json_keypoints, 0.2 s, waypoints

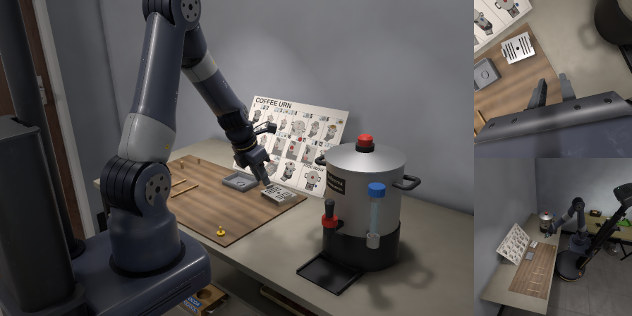R 486 54 935, 37 -8 -92, -23 -97 0, 27. Base. Camera -324 -720 1460, 63 68 -38, 72 -70 -6
{"arm": {"points": [441.4, 63.7, 1046.1, 491.4, 76.4, 935.2, 480.6, 30.8, 935.0]}, "base": [0.0, 0.0, 0.000]}

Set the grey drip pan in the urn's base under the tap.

{"arm": {"points": [448.9, 75.8, 1036.9, 497.5, 97.6, 926.9, 494.4, 50.9, 926.2]}, "base": [0.0, 0.1, 0.000]}
